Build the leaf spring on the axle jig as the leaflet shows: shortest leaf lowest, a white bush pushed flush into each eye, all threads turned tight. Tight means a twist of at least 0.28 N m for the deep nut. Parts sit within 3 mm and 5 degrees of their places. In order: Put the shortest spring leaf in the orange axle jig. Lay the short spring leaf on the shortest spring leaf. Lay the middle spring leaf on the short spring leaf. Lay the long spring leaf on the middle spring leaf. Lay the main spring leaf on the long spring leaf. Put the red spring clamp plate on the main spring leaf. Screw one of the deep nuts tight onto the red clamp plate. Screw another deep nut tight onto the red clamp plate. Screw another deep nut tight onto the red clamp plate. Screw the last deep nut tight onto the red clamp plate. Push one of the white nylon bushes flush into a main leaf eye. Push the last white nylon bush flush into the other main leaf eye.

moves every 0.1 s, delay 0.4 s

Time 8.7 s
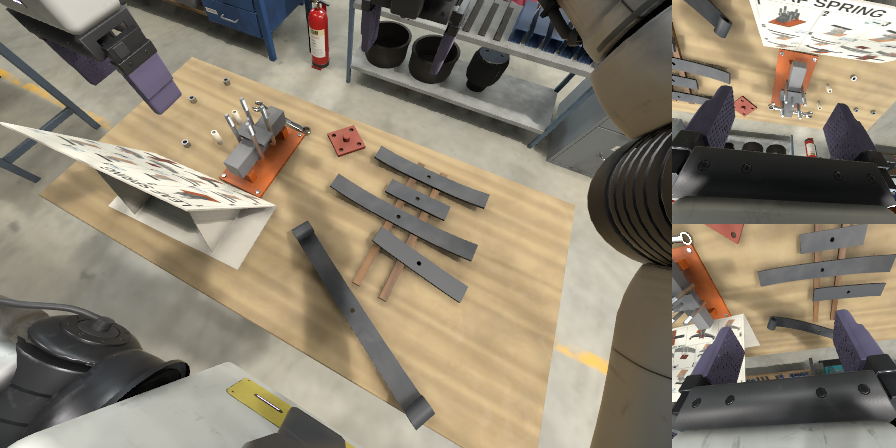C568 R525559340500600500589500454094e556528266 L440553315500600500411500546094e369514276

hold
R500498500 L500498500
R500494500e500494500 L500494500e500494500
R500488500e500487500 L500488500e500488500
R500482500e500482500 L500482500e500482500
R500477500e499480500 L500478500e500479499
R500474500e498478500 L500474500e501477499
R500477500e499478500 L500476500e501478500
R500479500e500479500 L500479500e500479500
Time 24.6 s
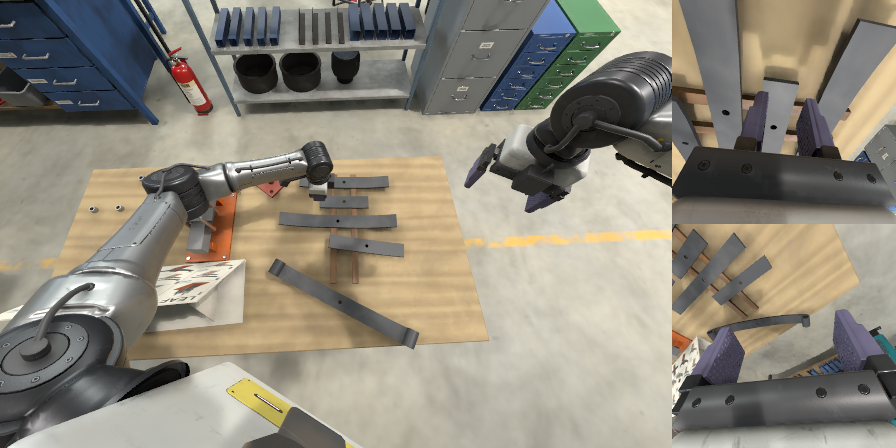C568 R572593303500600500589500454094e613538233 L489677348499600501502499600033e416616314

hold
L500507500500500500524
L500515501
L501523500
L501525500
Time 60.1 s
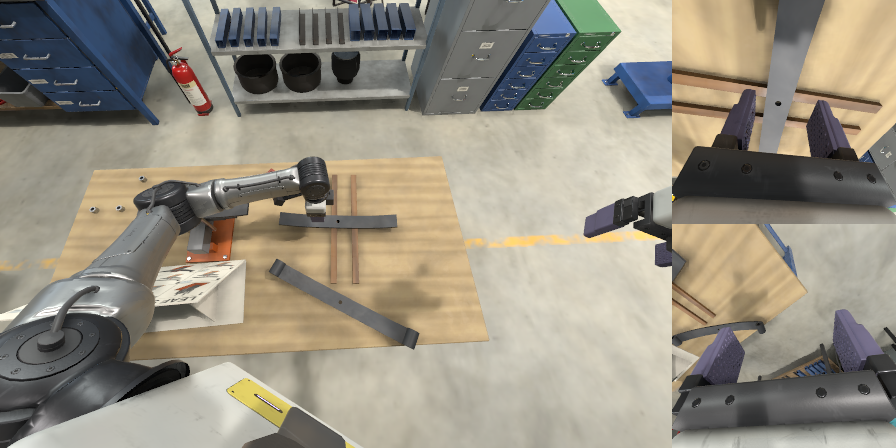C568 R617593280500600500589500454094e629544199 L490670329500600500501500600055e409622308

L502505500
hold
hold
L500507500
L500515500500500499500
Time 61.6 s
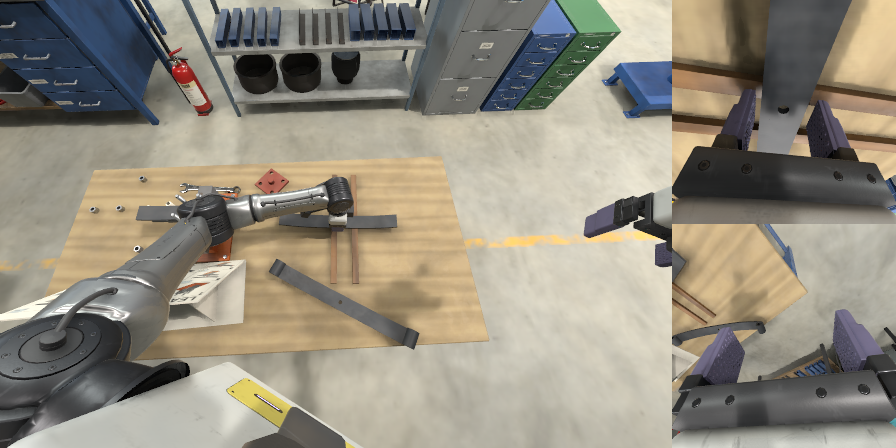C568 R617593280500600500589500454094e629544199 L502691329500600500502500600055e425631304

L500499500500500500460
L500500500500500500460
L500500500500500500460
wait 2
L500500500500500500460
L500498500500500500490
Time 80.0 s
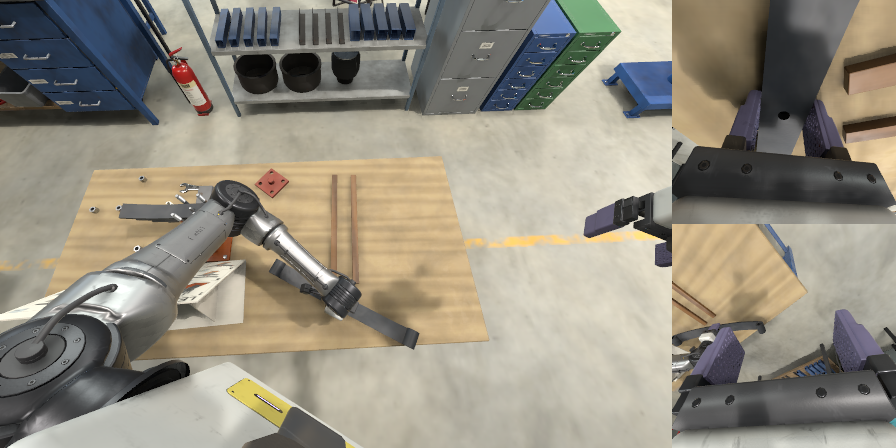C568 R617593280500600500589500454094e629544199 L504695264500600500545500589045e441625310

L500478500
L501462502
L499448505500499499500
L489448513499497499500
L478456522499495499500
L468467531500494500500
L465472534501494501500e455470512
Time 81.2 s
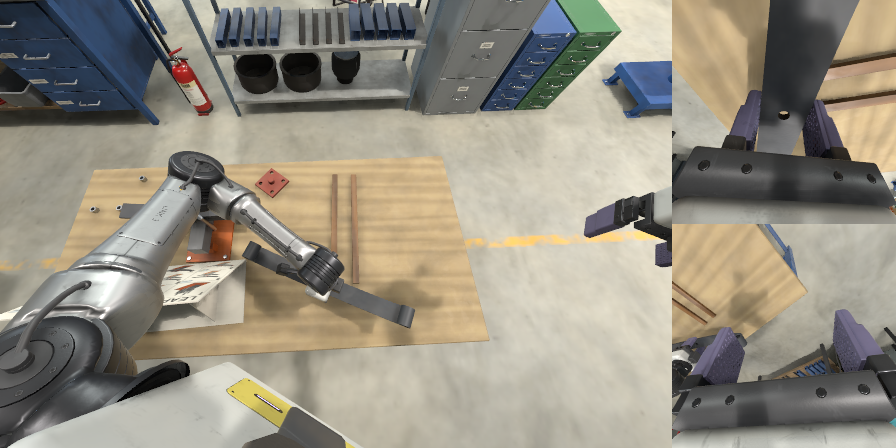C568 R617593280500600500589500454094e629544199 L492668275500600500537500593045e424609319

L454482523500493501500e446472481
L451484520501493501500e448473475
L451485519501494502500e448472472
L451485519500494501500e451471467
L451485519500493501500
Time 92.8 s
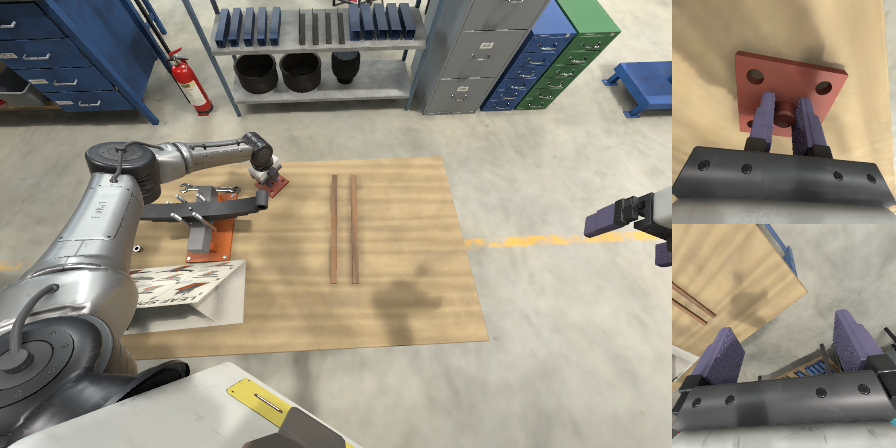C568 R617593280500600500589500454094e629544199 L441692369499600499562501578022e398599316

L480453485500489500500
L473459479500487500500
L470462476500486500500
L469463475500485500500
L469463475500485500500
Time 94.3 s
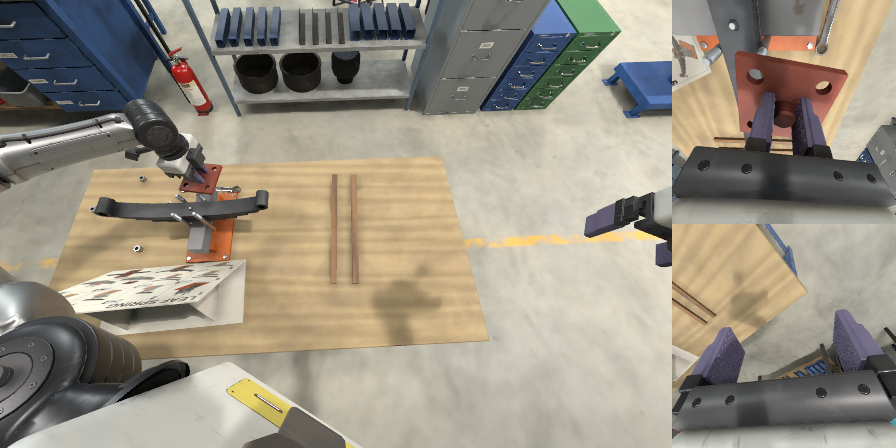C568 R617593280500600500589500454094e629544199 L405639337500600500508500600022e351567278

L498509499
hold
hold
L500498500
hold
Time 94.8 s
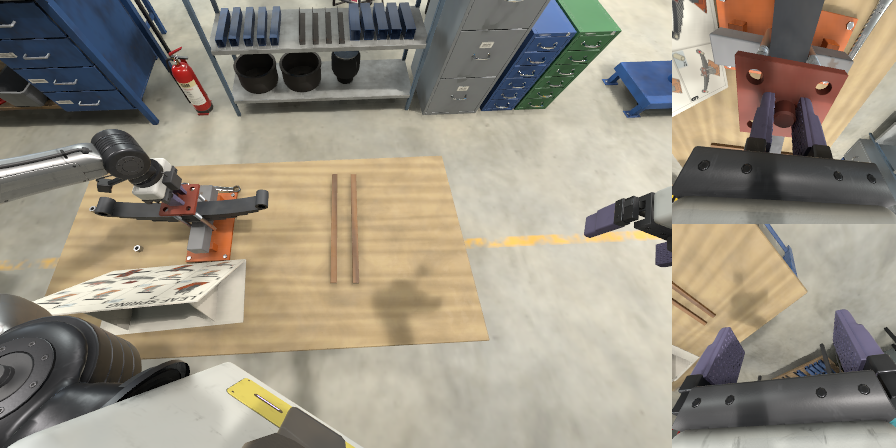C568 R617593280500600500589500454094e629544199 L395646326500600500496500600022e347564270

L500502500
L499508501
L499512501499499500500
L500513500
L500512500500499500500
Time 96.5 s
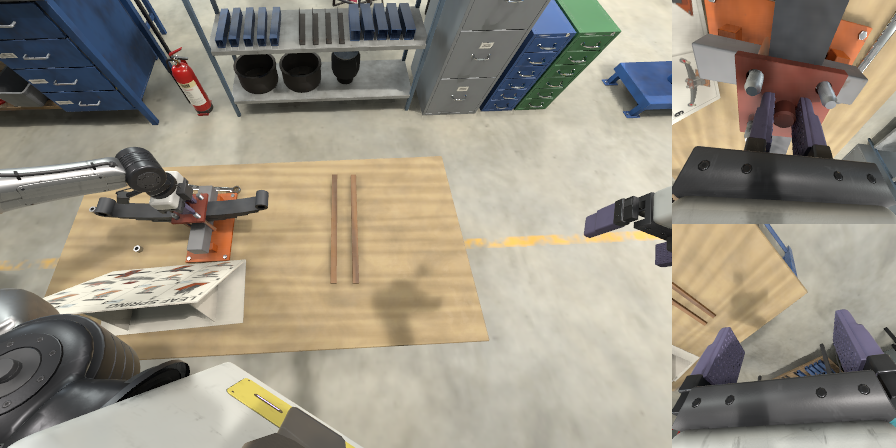C568 R617593280500600500589500454094e629544199 L395657326500600500493500600022e349567275

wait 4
L500499500
L500491500
L500481500
L499467500
L499456500
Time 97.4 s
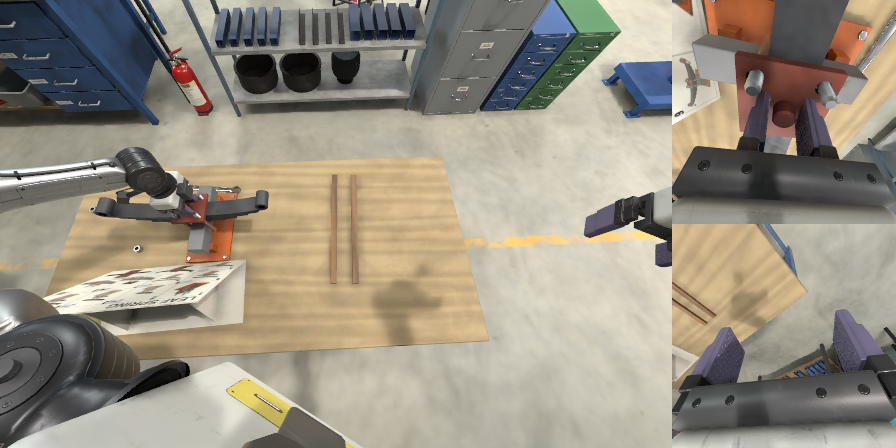C568 R617593280500600500589500454094e629544199 L395657326500600499493500600030e350567275

L500451500
L500452500
L500461500
L500472500e498501493
L501485500
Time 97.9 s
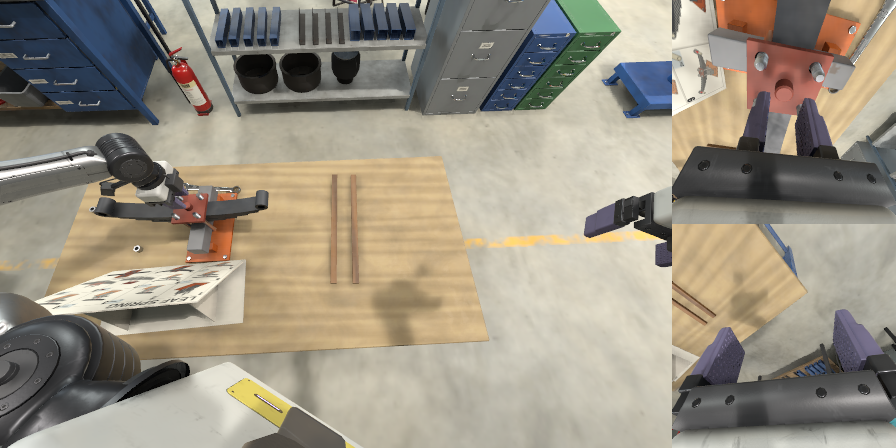C568 R617593280500600500589500454094e629544199 L395644326500600500493500600030e347564269

L500494500
hold
hold
hold
B498504500
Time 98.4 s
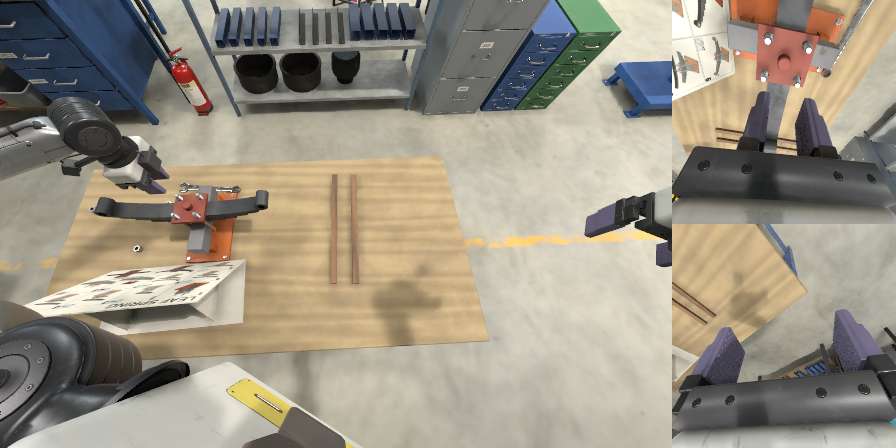C568 R617593280500600500589500454094e629544199 L395625326500600500493500600030e346562264

B493512500
B487522500
B482532500
B477540500
B472547500
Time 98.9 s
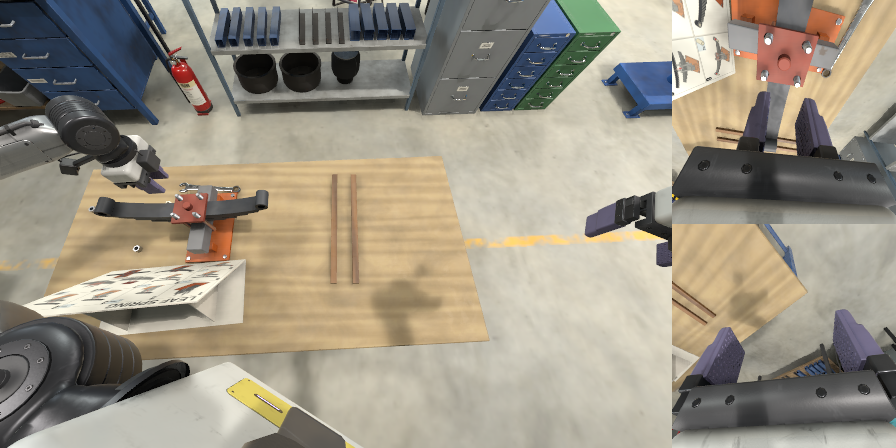C568 R617593280500600500589500454094e629544199 L395625326500600499493501600030e346562263

B469553500
B467557500
B466559500
B466559500
B467557500
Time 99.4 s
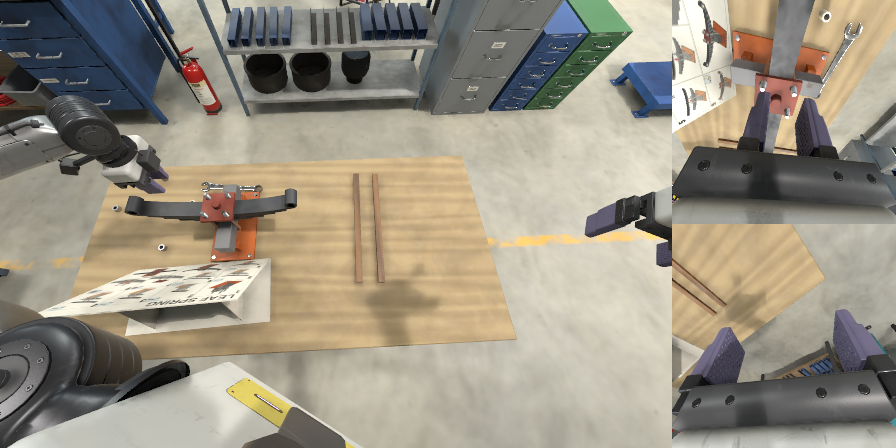C568 R617593280500600500589500454094e629544199 L395625326500600499493501600030e345562264

B469553500
B472548500
B476542500
B481534500
B486524500
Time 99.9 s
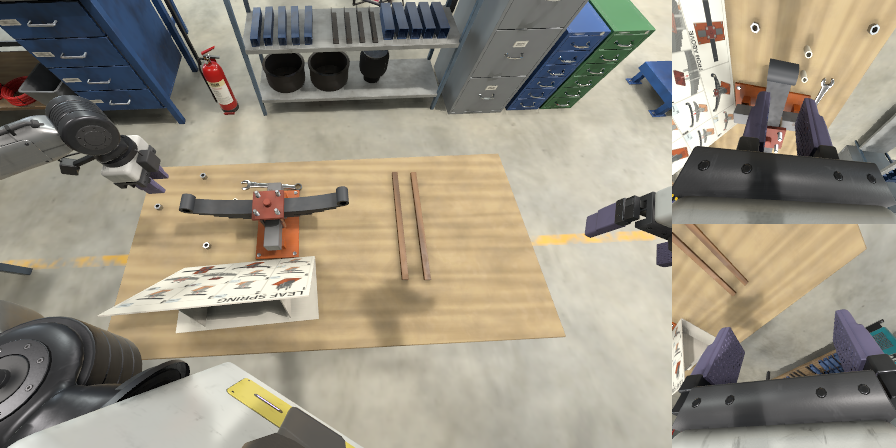C568 R617593280500600500589500454094e632544199 L395625326500600499493501600030e349562264

B491514500
hold
hold
L502500501
hold
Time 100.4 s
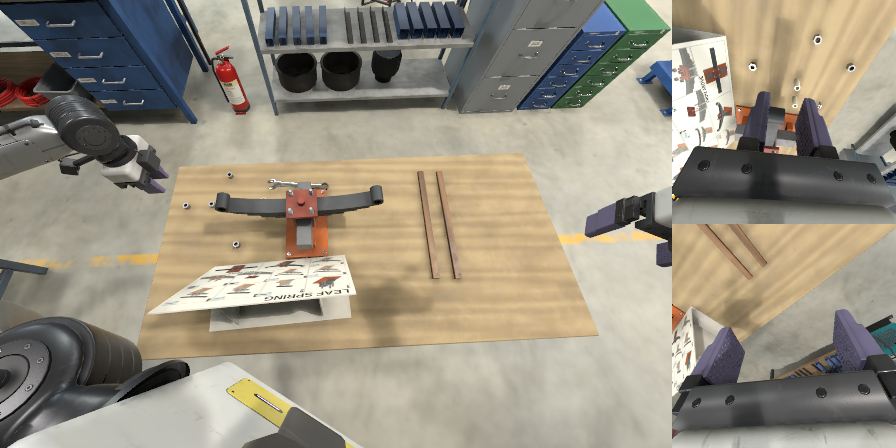C568 R616593280500600500589500454094e630544199 L395625326500600500493500600030e347562264

hold
hold
hold
L499510503500495500503
L498521507500489500500
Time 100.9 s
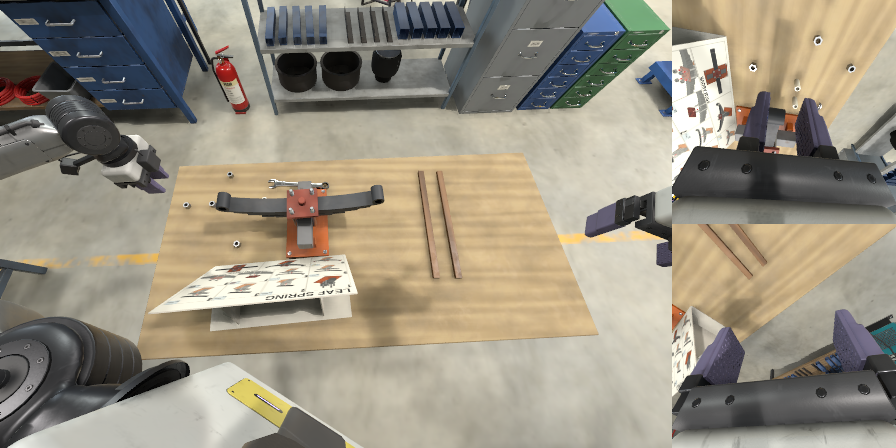C568 R617593280500600500589500454094e629544199 L395625326500600499493501600030e346562264

L498532512500484500500
L498539515500480500500
L498544516500477500500
L497546516501476500500
L497546517501476500500
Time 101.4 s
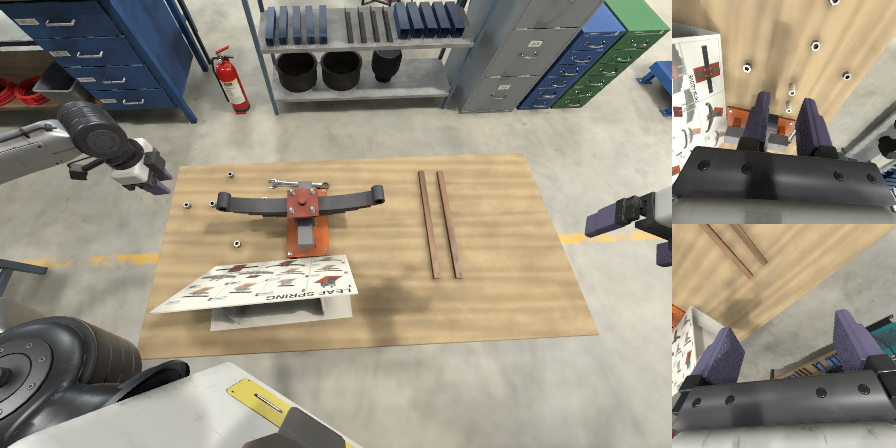C568 R617593280500600500589500454094e629544199 L394633329500600499479501598030e347563267

L497546517500475500500
L497546517500475500500
L496546516501476500500
L497544516501477500500
L497540514500479500500
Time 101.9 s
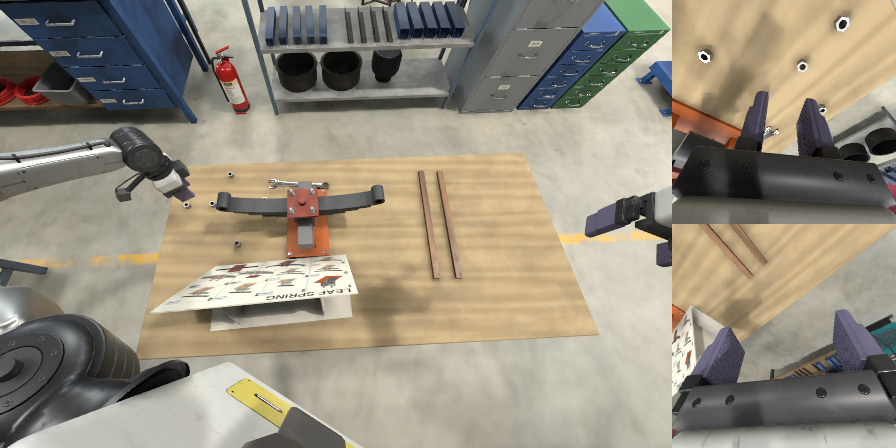C568 R617593280500600500589500454094e629544199 L393655337500600499443501582033e351567278

L498530512500484500500
L499521508501489501500
L499511504501494501500
hold
hold
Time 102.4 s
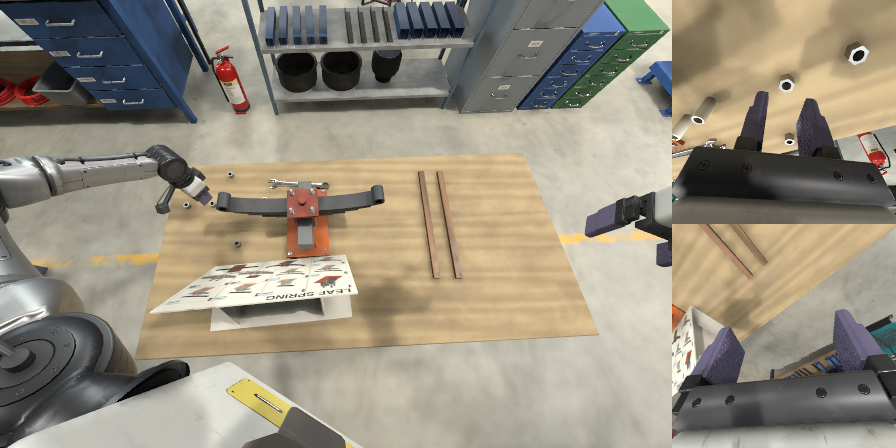C568 R617593280500600500589500454094e629544199 L391678345501600499415501552033e359577291

hold
L501512500500509500500
L502523499500516500500e510509510
L502522499500513500500
L501514501
L499512500
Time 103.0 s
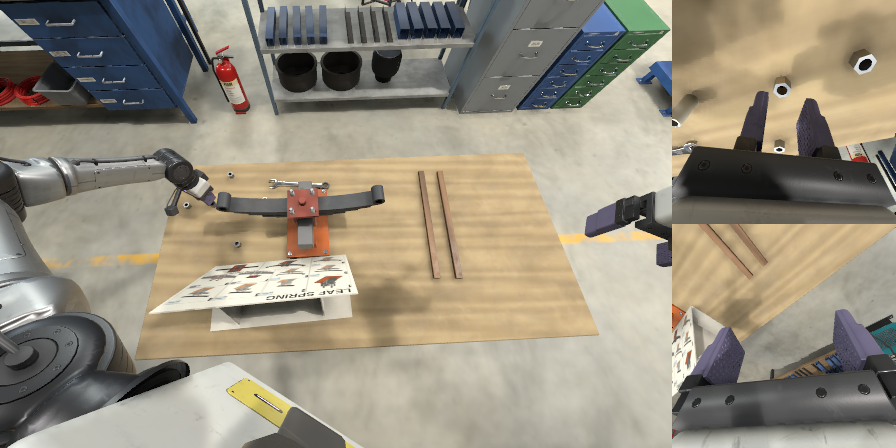C568 R617593280500600500589500454094e629544199 L391682347500600500411500546033e362580294

L500512500
L500508499
hold
hold
L500499500500500500468
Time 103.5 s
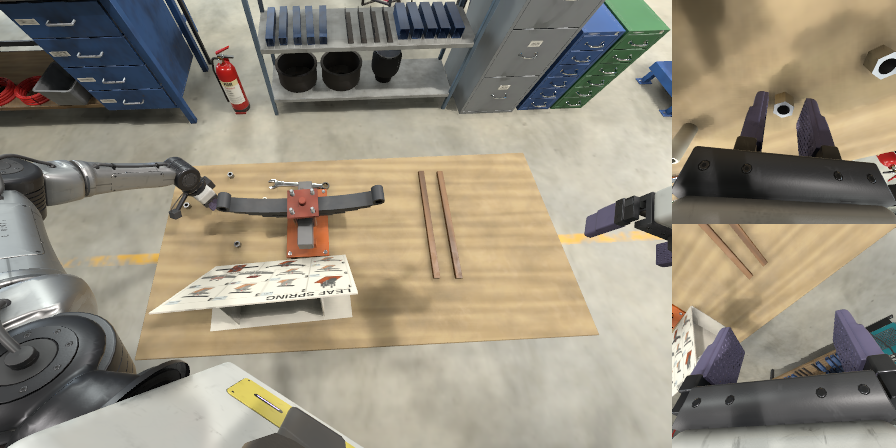C568 R617593280500600500589500454094e629544199 L392691346500600500420500559033e366585297

hold
hold
hold
hold
hold
hold
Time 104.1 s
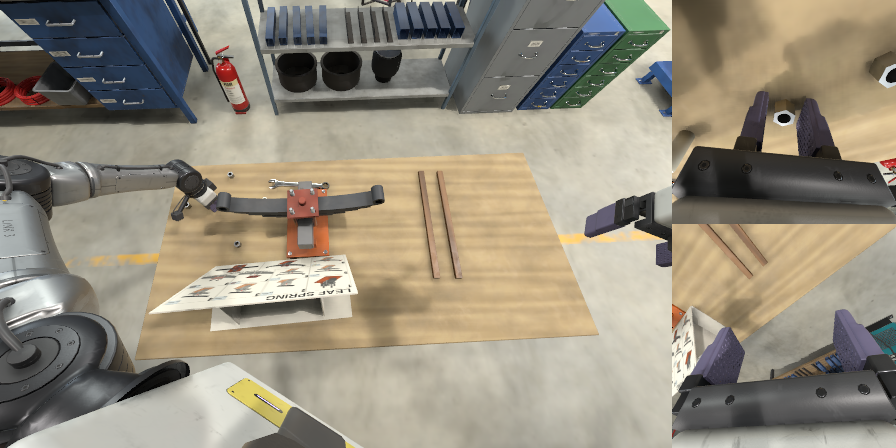C568 R617593280500600500589500454094e629544199 L392693346500600500419500559033e367586298

hold
L500498501
L500488501
L501475500
L504462500
L511454500499497500500
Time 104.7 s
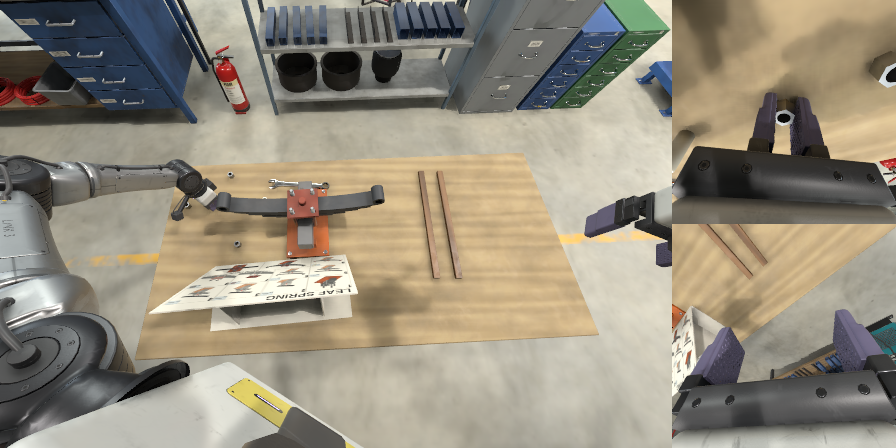C568 R617593280500600500589500454094e629544199 L392693346500600500419500559018e367586298

L524453501499485499500
L535458501500472499500
L543465501500465500500
L548470501499464500500
L551475501499464500500
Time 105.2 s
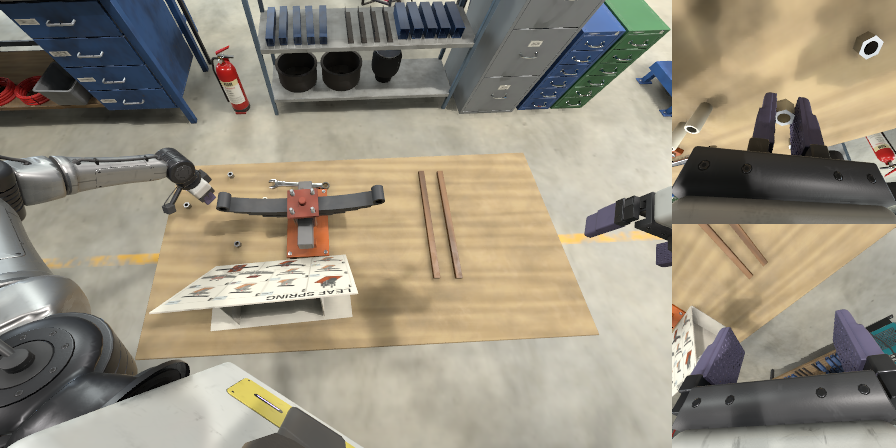C568 R617593280500600500589500454094e629544199 L394678346500600500418500558018e362579293

L552478501500464500500e517501520
L553479499500463500500
L553479497500463500500
L553481494500464500500
L553483491500464499500
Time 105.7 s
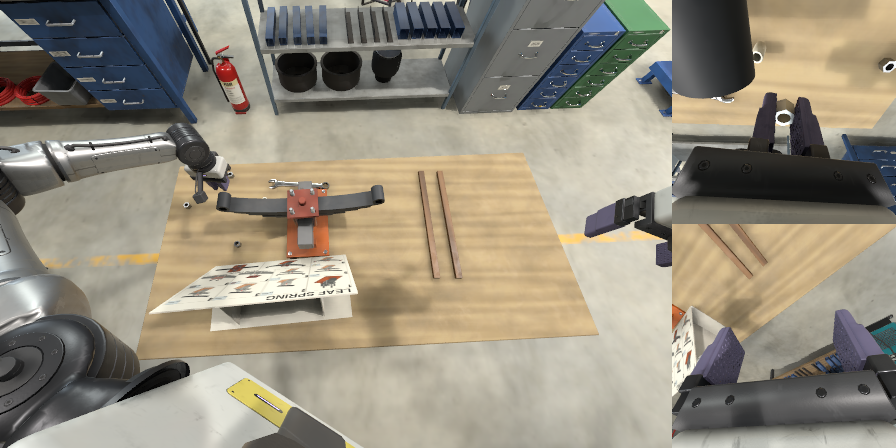C568 R617593280500600500589500454094e629544199 L416660347500600500400500503018e364577296

L552484489500464499500
L551486486500464500500
L549490485500466500500
L544496485500470500500e530506518
L530505489500478500500e521505512
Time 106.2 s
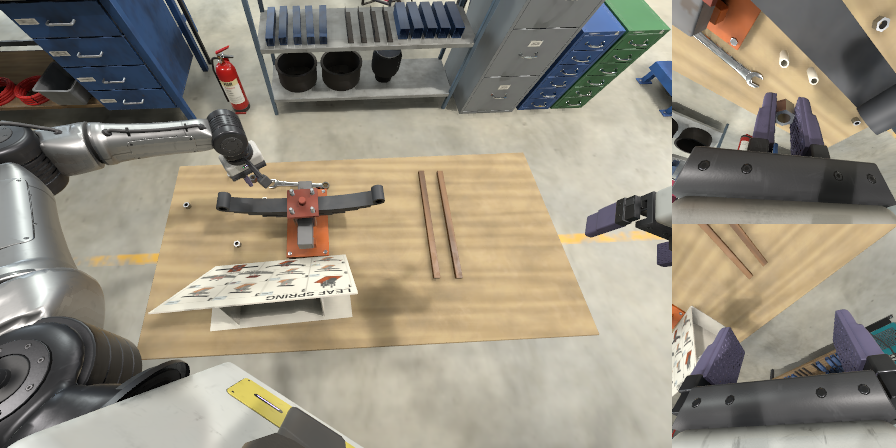C568 R617593280500600500589500454094e629544199 L444649345500600500420500440018e375579308

L516511494500487499500e513506506
L505510497499494499500
L501504499
hold
hold
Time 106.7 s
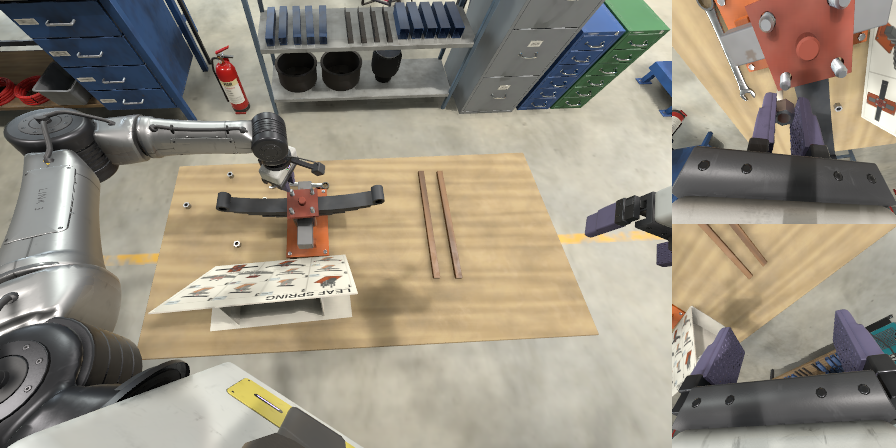C568 R617593280500600500589500454094e629544199 L467646338500600501463500407018e390582317

L499504500
L499509501501500501500
L500512501
L500511500
L500509500
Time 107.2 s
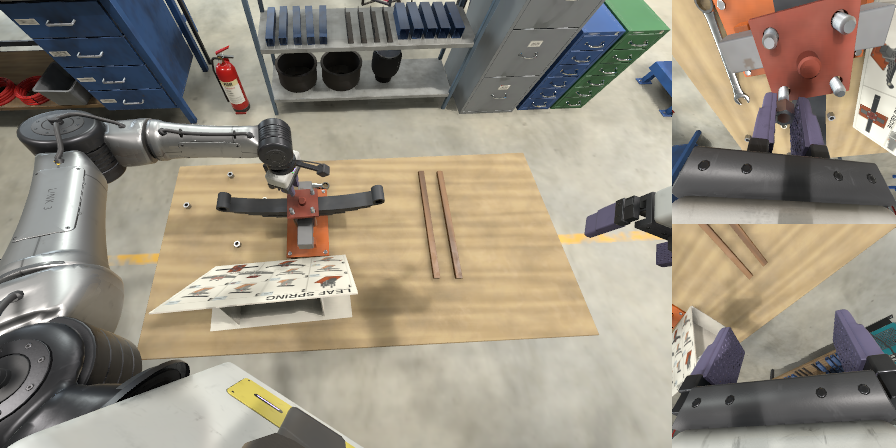C568 R617593280500600500589500454094e629544199 L469648337500600500468500405018e392584318

L500507500
L500504500
hold
hold
L499503500500522500500
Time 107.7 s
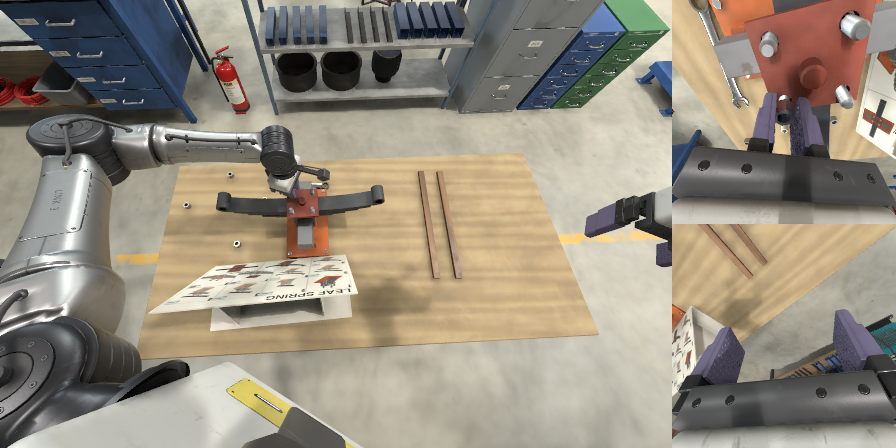C568 R617593280500600500589500454094e629544199 L469653337500600500468500405018e392586318

L499503500500544500500
L499503500500554500500e502495502
L499503501500555500500
L500503501500555500500
L500503501500555501500
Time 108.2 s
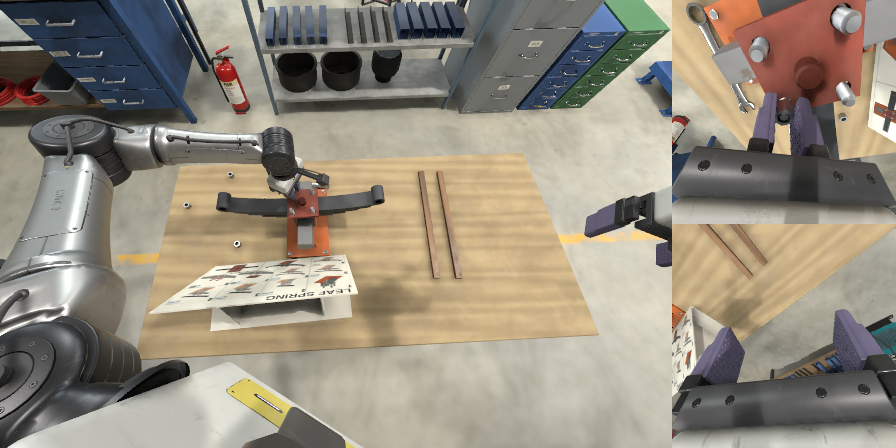C568 R617593280500600500589500454094e629544199 L469654337500600500449500414018e393586318

L500503501500555501500e502496502
L500503501500555500500
L500503501500555500500
L500503501500555501500e502495502
L500503501500556501500
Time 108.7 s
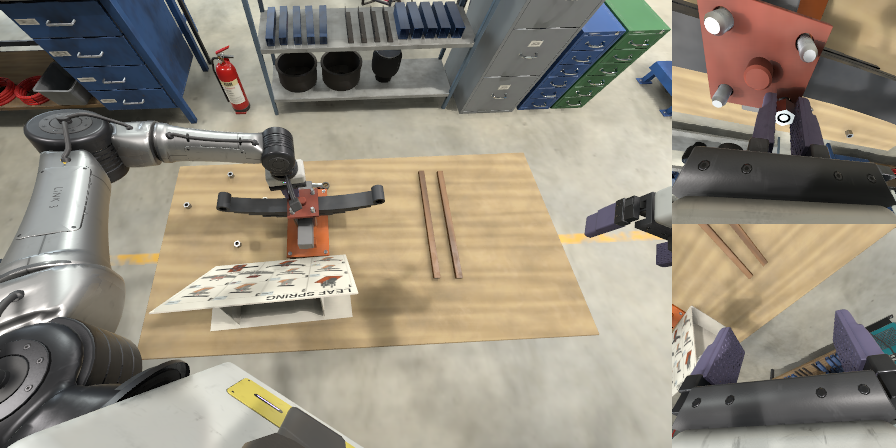C568 R617593280500600500589500454094e629544199 L469654337500600500400500495018e393584318

L500503501500556501500
L500503501500555501500e502495502
L500503501500555501500
L500503500500555501500
L501502500500555501500
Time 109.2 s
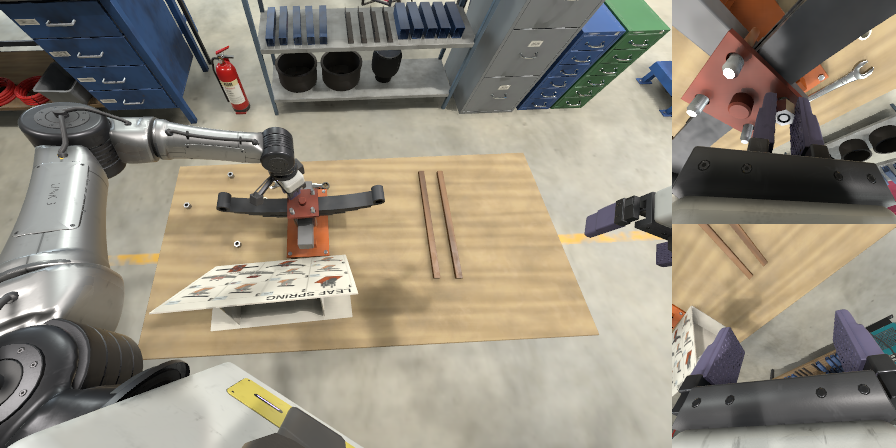C568 R617593280500600500589500454094e629544199 L469654337500600500442500582018e394581319

L501502500500555501500e502495502
L501502500500555500500
L500502500500556500500
L500502500500556501500e503496502
L500502500500555501500
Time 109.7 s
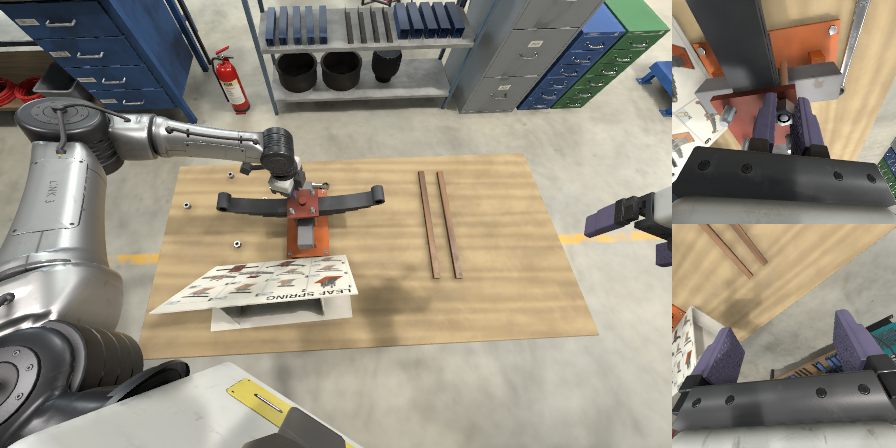C568 R617593280500600500589500454094e629544199 L469654337500600500537500593018e394579320

L500502500500555500500
L500502500500555500500e503494502
L500502500500555501500
L500502500500556501500
L500502500500555500500
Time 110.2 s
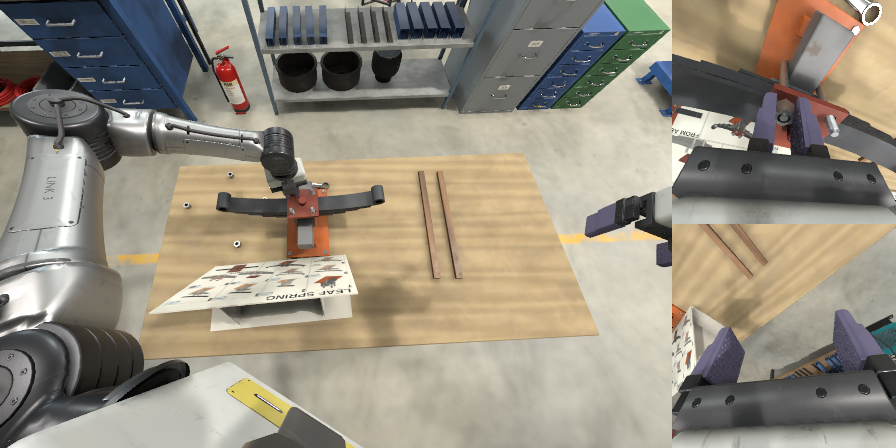C568 R617593280500600500589500454094e629544199 L469654337500600500598500519018e395577320

L500502500500555500500
L500502500500552501500e504496502
L499502500500533501500
L499502500500513500500
hold
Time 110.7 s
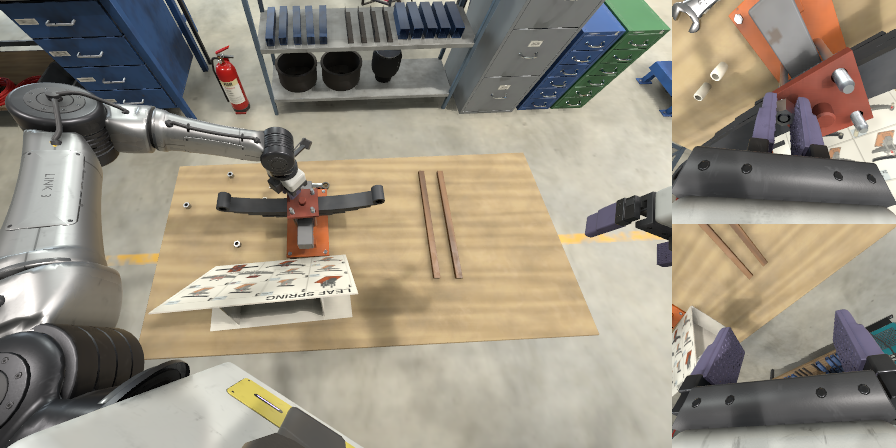C568 R617593280500600500589500454094e629544199 L469654337500600500569500428018e396575321

hold
L500500500
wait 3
L500500500500500500510
L500500500500500500508
hold
